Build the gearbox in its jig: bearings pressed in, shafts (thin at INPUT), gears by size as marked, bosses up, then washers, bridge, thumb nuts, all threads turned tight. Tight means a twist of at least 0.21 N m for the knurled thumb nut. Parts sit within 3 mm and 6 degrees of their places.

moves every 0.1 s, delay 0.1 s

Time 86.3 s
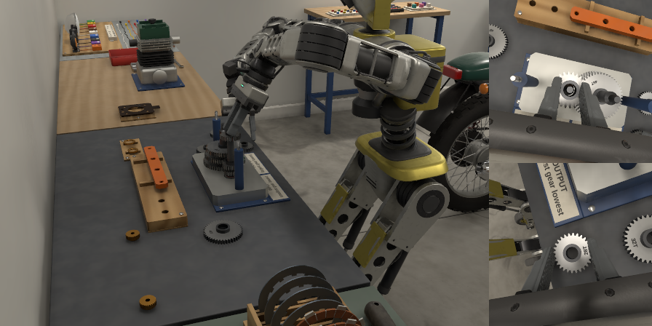C525 R497656623510586451402500481046e526592712 L487624561452587486472500596025e533558502

L500507500
R500500500500500500460 L500506500
R500500500500500500460 L500505500
R500500500500500500460 L500506500
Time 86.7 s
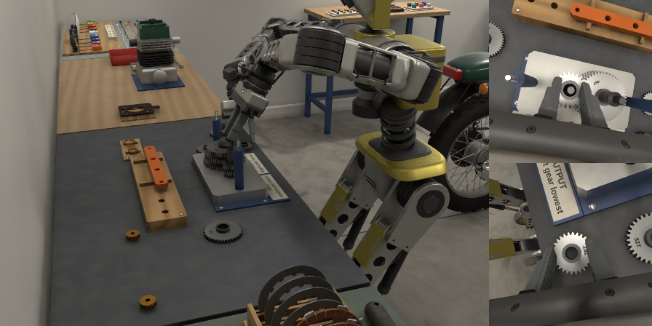C525 R497657623510586451402501481025e526592711 L487626561452587486472500596025e532559502

L500515500
L500523500
L501524500e494511504
L501520500e496507502
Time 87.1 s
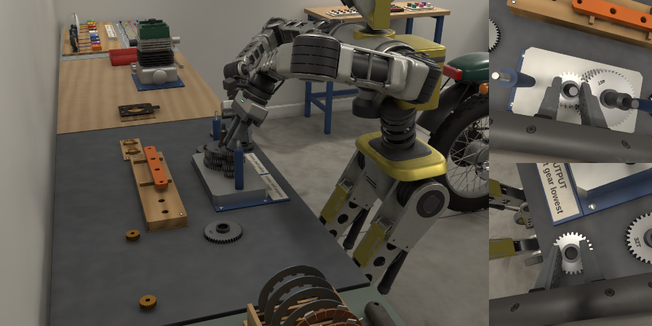C525 R497657623510586451402500481025e526592711 L487634561452587485472500596025e530563503

L500512500
L500506500500500500511
hold
hold
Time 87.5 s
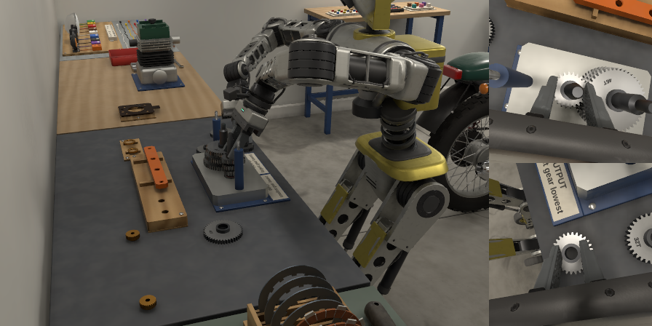C525 R497657623510586451402500481025e526592711 L487638561452586486472500596036e529565504

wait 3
R499489497 L495490499
R499477493500502500500e497493499 L489480497
R497468482500510500500e492492496 L479476490
R495466472500519500500 L475480481
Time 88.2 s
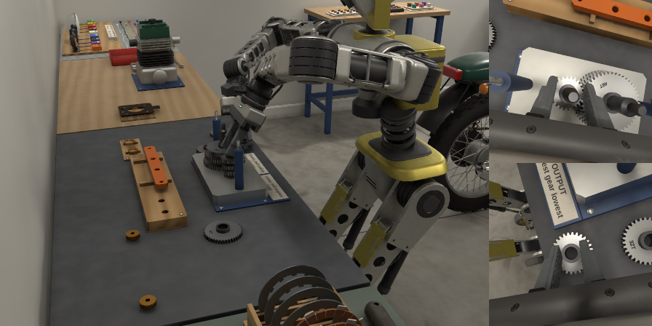C525 R497651621509586450401500484025e524590711 L484633561452586486472500596036e531562502

R493467464500525500500 L480486469
R492470460500528500500 L491492460500501500515
R492471459500530500500 L502498453
R493472459499530500500 L509502451e533504465
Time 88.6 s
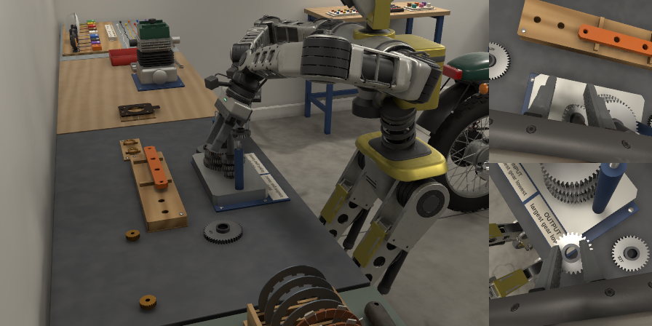C525 R493637606490587451402500520025e512590701 L477627547452587486472500596051e539562491

R497471460499530500500e460490453 L512505454e534505468
R503470463499530500500e462485445 L512505460e531506474
R508469465500531499500e466480438 L509506469e518504487
R510470466499531499500e472477432 L506507477e517507487
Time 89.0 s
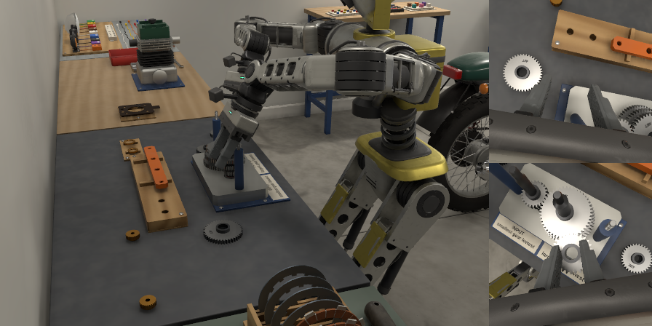C525 R493625589470586460420500560025e495584679 L482629528452587486472500596051e552564480

R507474464499530500500e479476428 L505512476e518511487
R501481461500529500500e488479428 L505519470e520514486
R492489459500528500500 L503525466
R485498461500525500500 L501530467
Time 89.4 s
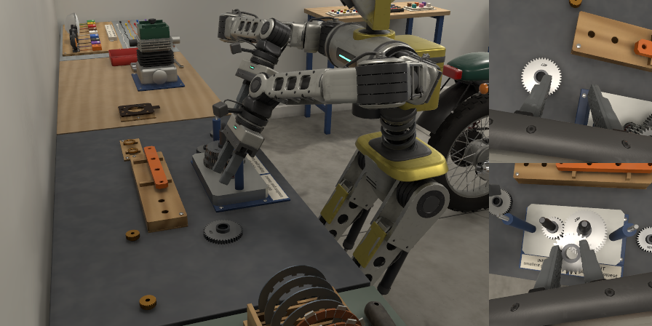C525 R494615574456587476452500588025e489576649 L483635517452586486472500596051e560570474

R484504469499516500500 L500527473
R486505478499507500500 L499519480
R492504490499502500500 L499510490500500500500
R497501497
